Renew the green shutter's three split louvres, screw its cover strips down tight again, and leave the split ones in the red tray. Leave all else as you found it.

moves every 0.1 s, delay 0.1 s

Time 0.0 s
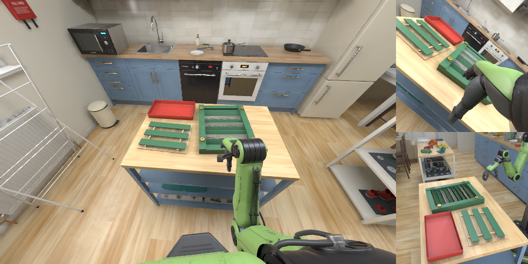C547 R532621331500600500492500600096t515488623i521606624m504606625r487607622e542630264 E495547

hold
Rm500498500
Ri498500500m500481499r500489501
Ri496500500m500456485r500458494
Ri495500500m502445462r502437467
Rm502459456r503450448
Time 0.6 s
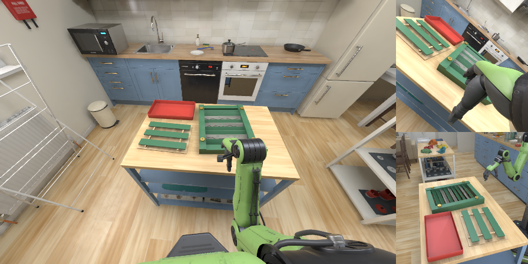C547 R532621331500600500492500600080t515488623i517606624m504561609r488562613e542630264 E495547

Ri498500500m502483469r502478458
Rr501496480
Rm500499494r500499493
Rt500501500i500499500m500500496r500500494
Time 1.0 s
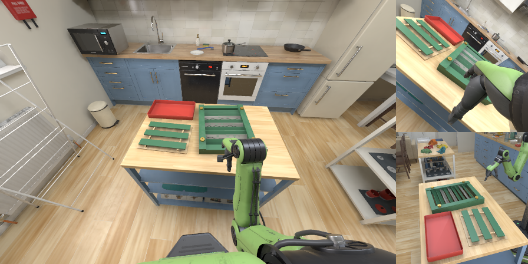C547 R532621331500600500492500600072t515488623i515605624m506544577r490539570e542630264 E495547

R500504504t500509501i500491501r500501496
R501510510500501500500t500513501i500489501
R501515514500502500500t500514499i500485495
R501517516t500512493i500486489
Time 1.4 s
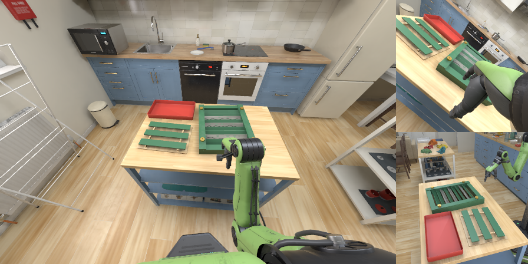C547 R532625335500600500493500600052t515501624i516592624m506544575r490540566e542630263 E495547

R501513513500501500500t500513486i500486483
Rt501511485i501489488
Rt501511489i500497494
Rt500505495i500497499
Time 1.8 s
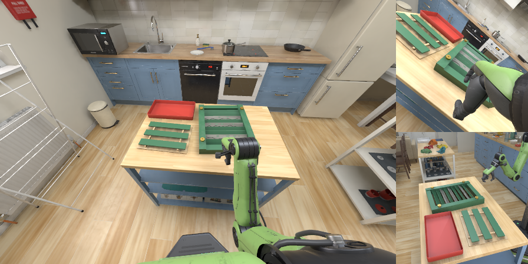C547 R533628338500600500494500600029t516516608i516576608m506544575r490540566e543630263 E495547

Ri500497500
Rt500504499i501495499m500500499
Rt500502500i500498500 B500500493
Rt501507498i501492497m500500498r500500499 B500500479
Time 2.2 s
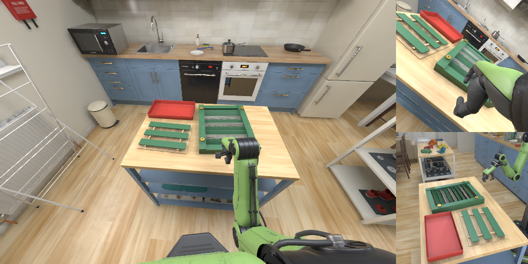C547 R533628338500600500494500600023t516521606i517572607m506544574r490540566e543631263 E495547

Rt501499500i500501500m500500501r500500499 B500500462
R501500499t500498500m500500501r500500501 B500500448
R501500499500501500500t500497501r500500501 B500500438
R501500500 B500500430
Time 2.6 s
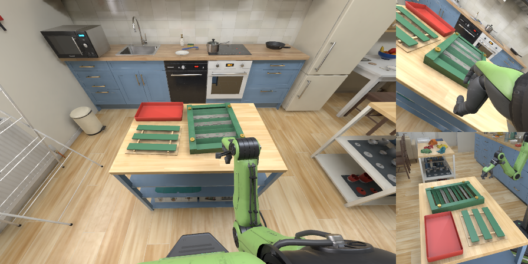C547 R533628338500600500494500600023t517521606i517573607m506544574r490540566e543631263 E495547

B500500426
R500500500 B500500426
B500500432
B500500439
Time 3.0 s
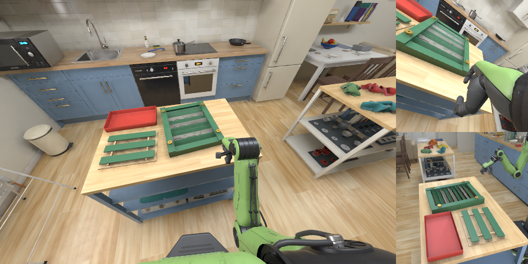C547 R533628338500600500495500600023t517520607i517573607m506544574r490540566e543631263 E495547

B500500452
R499500500 B500500466
R499500500500500500500 B500500482
R499500501 B505500494
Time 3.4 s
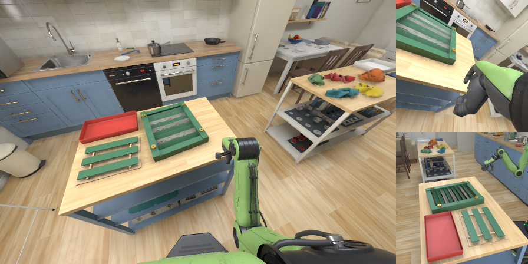C547 R533628338500600500495500600023t517520607i517573607m506544574r490540566e543631263 E495547

R499500501 B517500500
B533500502
B546500501
B554500501
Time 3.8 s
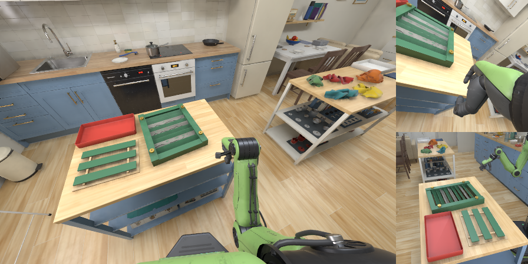C547 R533628338500600500495500600023t517520607i517573607m506544574r490540566e543631263 E495547

B557500500
B553500500
B542500500
B528500500
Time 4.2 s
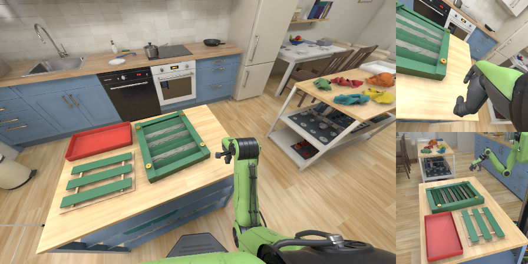C547 R533628338500600500495500600023t517520607i517573607m506544574r490540566e543630262 E495547

B512500501
B502500507
B499500517
B499500530
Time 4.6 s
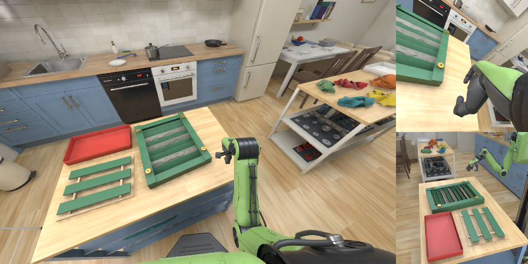C547 R533628338500600500495500600023t517520607i517573607m506544574r490540566e543631264 E495547

R498501502500499500500 B500500542
B500500552
B500500561
B500500569
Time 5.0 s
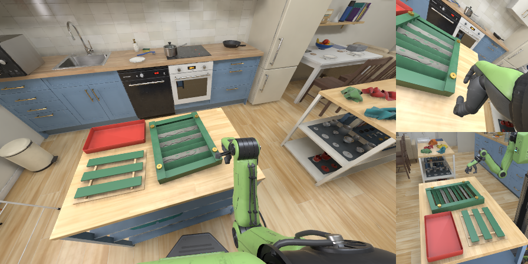C547 R532628338500600500494500600023t517520607i517573607m506544574r490540566e542631262 E495547

R500499500 B500500575
B500500578
R499500501 B500500581
B500500581
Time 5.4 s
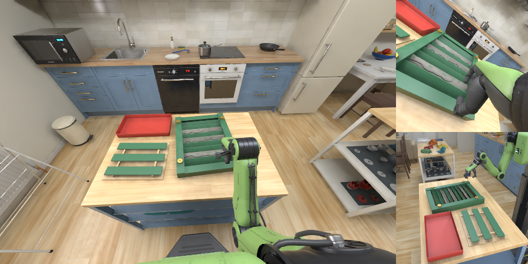C547 R532628338500600500494500600023t517520607i517573607m506544574r490540566e542631263 E495547

B500500580
B500500577
B500500572
B500500565
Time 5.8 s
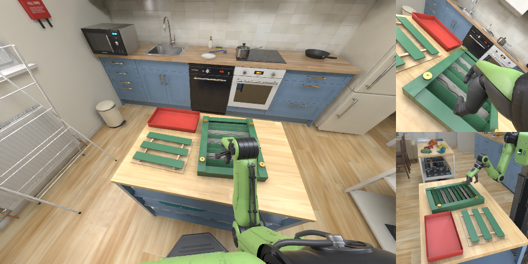C547 R532628338500600500494500600023t517520607i517573607m506544574r490540566e542630263 E495547

B500500556
B500500547
R501500499 B500500536
B500500524
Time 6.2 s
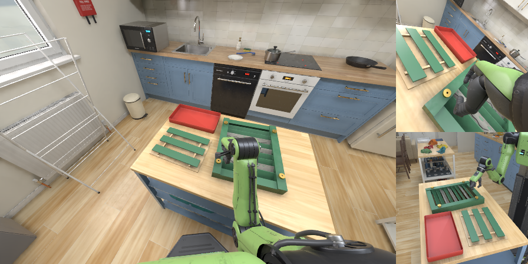C547 R532628338500600500494500600023t517520607i517573607m506544574r490540566e543631263 E495547

B500500511
R501500500
hold
hold
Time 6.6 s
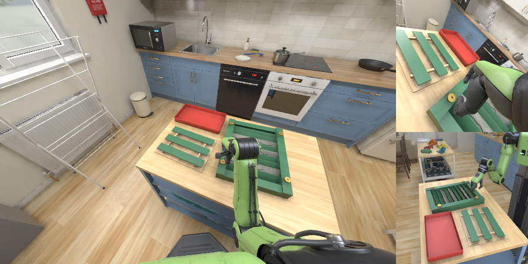C547 R533628338500600500494500600023t517520607i517573607m506544574r490540566e543631263 E495547

hold
R500500500500500500500
E488502
E461506
E428512
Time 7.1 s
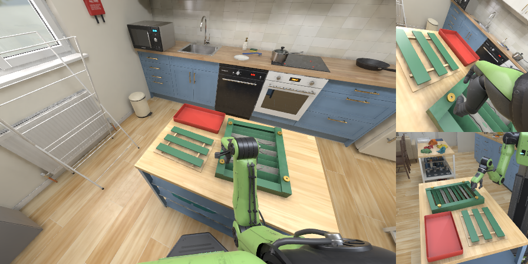C547 R528628339500600500490500599023t517520607i517573607m506544574r490540566e541630265 E493547

E403516
E398517
E415514
hold
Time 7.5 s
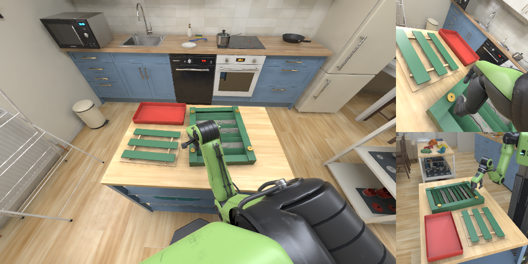C551 R484627342500600500452500588023t517520607i517573607m506544574r490540566e526629279 E470551

hold
hold
R499500500
hold
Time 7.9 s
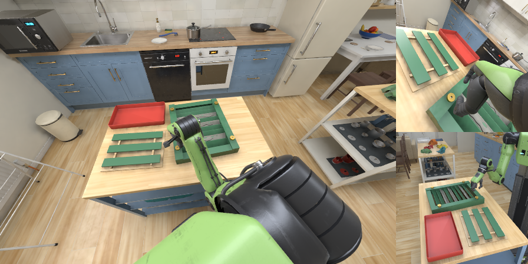C552 R475627341500600500445500583023t517520607i517573607m506544574r490540566e521629281 E465552

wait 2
R501510500
R501521500
R501530500
R500533500
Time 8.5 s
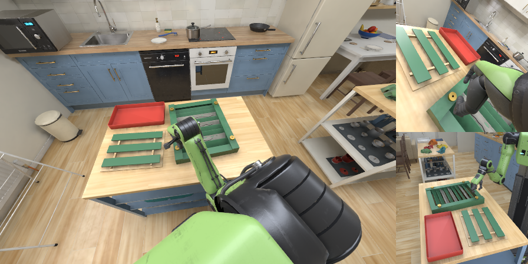C552 R475632341500600500445500583023t517520607i517573607m506544574r490540566e524630276 E465552

R500530500
R500523499
R500515500
R500509500
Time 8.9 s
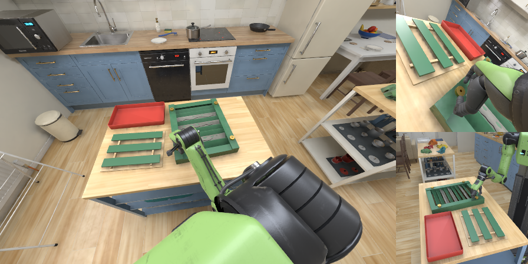C552 R475644341500600500445500583023t517520607i517573607m506544574r490540566e528631271 E465552

R500504500
hold
hold
hold
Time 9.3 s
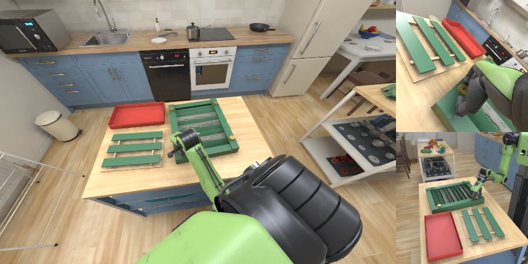C552 R475645341500600500445500583023t517520607i517573607m506544574r490540566e528631271 E465552

Rt500505500i500495501
hold
Ri501495500
Rt501502500i501494500
Ri501494500
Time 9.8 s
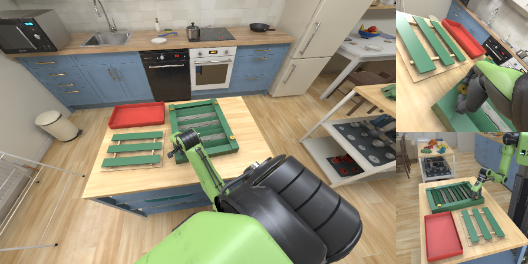C552 R475645341500600500445500583015t517525607i517567608m506544574r490540566e528631271 E465552

Rt500502500i500495500
Rt500503499i500499499
Rt500504500i500500499
Rt500501500i500499499
Rt500501499i500496499m500500499r500500499
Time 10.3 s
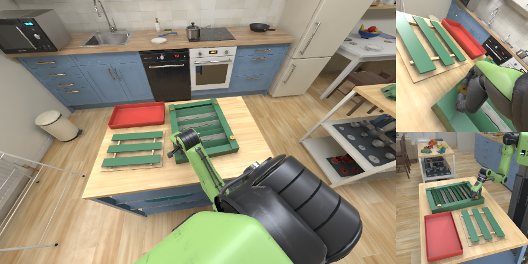C552 R475645341500600500445500583011t517528607i517565608m506544574r490540566e528631271 E465552

Rt500502498i501494498m500500497r500500497
hold
Rt500503499i501494498m500500497r500500497
Ri501495498m500500497r500500497
Rm500500497r500500497
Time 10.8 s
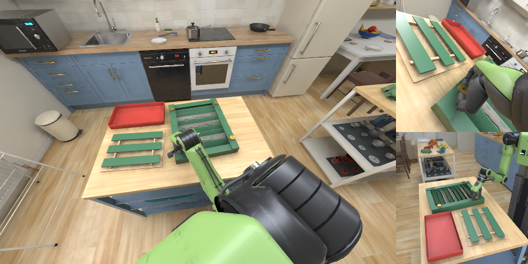C552 R475645341500600500445500583010t517529606i518564608m506544571r490540563e528631271 E465552

Rm500500497r500500497
hold
Rm500500497r500501498
hold
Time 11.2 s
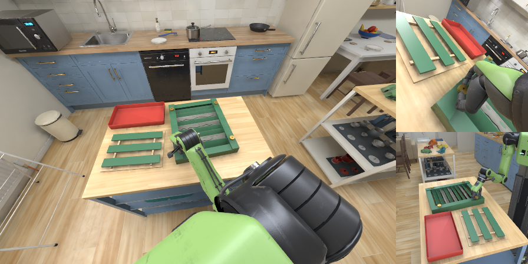C552 R475645341500600500445500583010t517529606i518564608m506544567r490541559e528631271 E465552

hold
Rm500501499r500501499
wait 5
Ri500499499m500500501r500500501
Rt500498500i500504500m500500502r500500502
Rt501497500i500505500m500500503r500499503
Rm500500503
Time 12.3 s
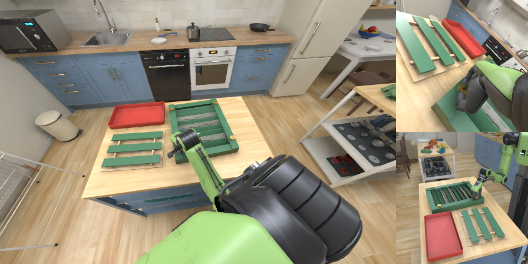C552 R475645341500600500445500583014t517527606i518567608m506545567r490542560e528632271 E465552

Ri499502500r500500502
Rt501500500i499500500m500500502r500500502
Rm500500502
Rt501503500i501496500
Rt500505499i501493499r500500501
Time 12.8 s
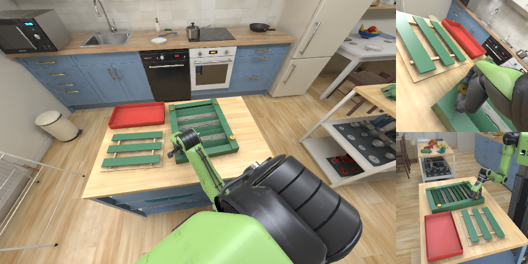C552 R475645341500600500445500583015t519527606i517568608m506545570r490541562e528632271 E465552

Rt500507499i501491499m500500501
Rt499506499r500500501
Rt498505498i501494498
Rt497506498i502494498
Rt496506498i504494497m500500501
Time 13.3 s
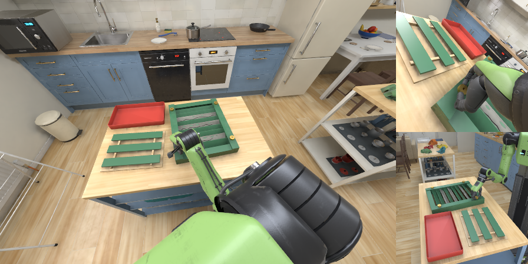C552 R475645341500600500445500583010t518529607i518564609m506545571r490541563e528631271 E465552

Rt495507498i505494497
Rt495507498i505493497r500500501
Rt495508498i504492498
Rt496509498i502492498
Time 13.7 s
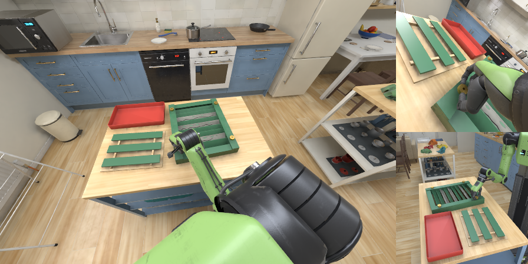C552 R475645341500600500445500583009t512530607i525563608m506545572r490541564e529632271 E465552

hold
Rt496502499i502499499
Rt495499499i503502499
Ri503503500
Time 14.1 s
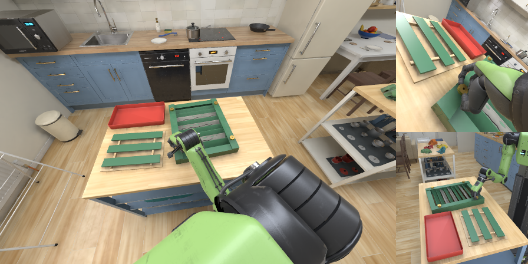C552 R475645341500600500445500583006t506532607i529560608m506545572r490541564e529632271 E465552

Rt501497500i499505500
Rt508496500i493506500
Rt513496500i488505500
R500500500t513497500i489503500
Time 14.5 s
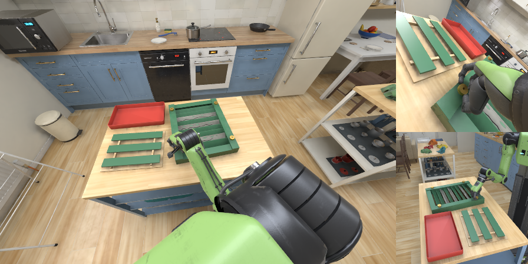C552 R475645341500600500445500583013t508528606i526567608m506545572r490541564e529631271 E465552

Rt509500500i494499500
Rt503504499i498495499
Rt501507499i501492499
Rt499507499i501492499
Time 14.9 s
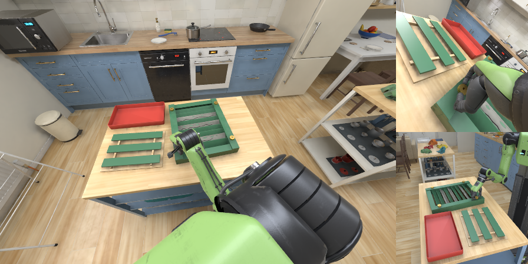C552 R475645341500600500445500583012t519528606i517565608m506545572r490541564e529631271 E465552

Rt498505499
Rt497505498i501494498
Rt496505498i503494498
Rt495506498i504494497
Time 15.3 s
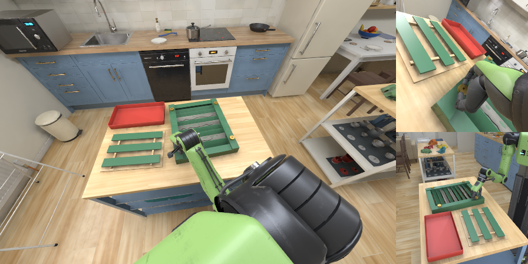C552 R475645341500600500445500583010t517529607i518564609m506545572r490541564e529631271 E465552

Rt495507498i505493497
Rt495508498i504493497
Rt496509498i503492498
Rt497509498i502492498
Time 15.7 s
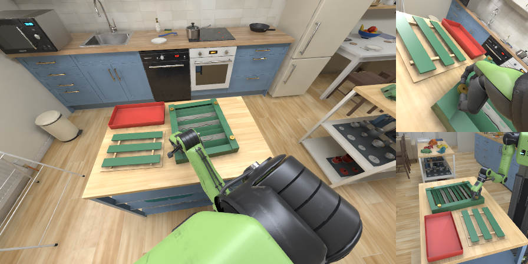C552 R475645341500600500445500583009t510530607i525563608m506545572r490541564e529631271 E465552

Rt496503500i502497500
Rt496500500i503501500
Rt496498500i503503500
Rt499497499i501504499
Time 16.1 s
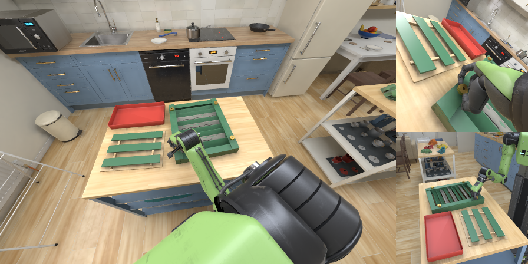C552 R475645341500600500445500583006t505532607i530561609m506545572r490541564e529631271 E465552

Rt505496499i496505499
Rt512496500i490506500
Rt514497500i488504500
Rt510499500i491501500
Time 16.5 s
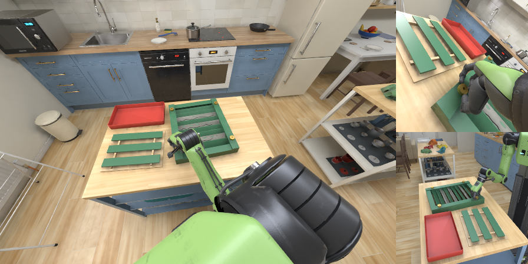C552 R475645341500600500445500583014t512527606i524568608m506545572r490541564e529631271 E465552

Rt505502499i496496499
Rt501505499i500493499
Rt500507499i501492499
Rt499506499
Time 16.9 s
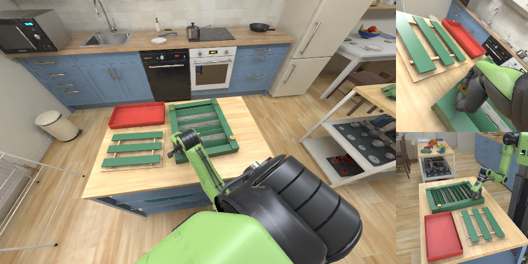C552 R475645341500600500445500583011t519529606i518564608m506545572r490541564e529631271 E465552

Rt498505499
Rt496505498i502494498
Rt496506498i504494498
Rt495507498i505493498
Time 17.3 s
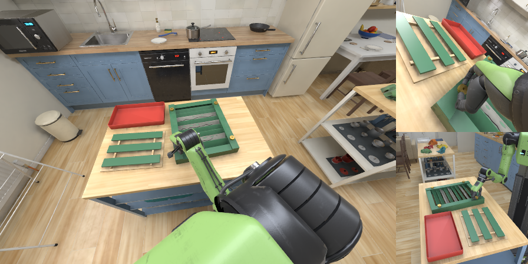C552 R475645341500600500445500583010t516529607i520564609m506545572r490541564e529631271 E465552

Rt495508498i505493497
Rt495508498i503492497
Rt496509498i502492497
hold
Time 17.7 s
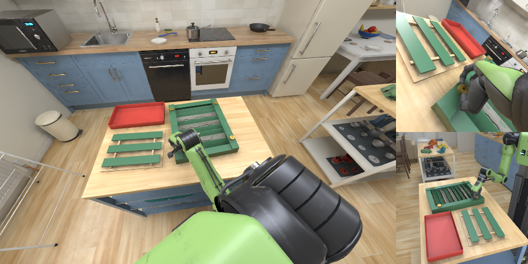C552 R475645341500600500445500583007t508531607i527561608m506545572r490541564e529632271 E465552

Rt497502500i503499500
Rt496499499i503503500
Rt497497499
Rt502496500i498505500
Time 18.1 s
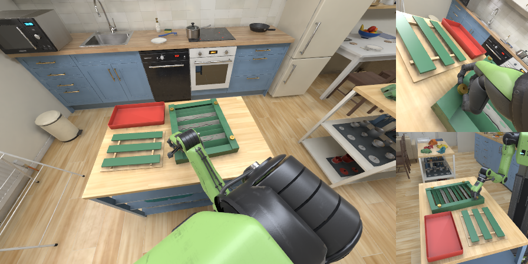C552 R475645341500600500445500583007t503531606i531563608m506545572r490541564e529631271 E465552

Rt509496500i492505500
Rt514496500i488505500
Rt512498500i489502500
Rt507501500i494498500
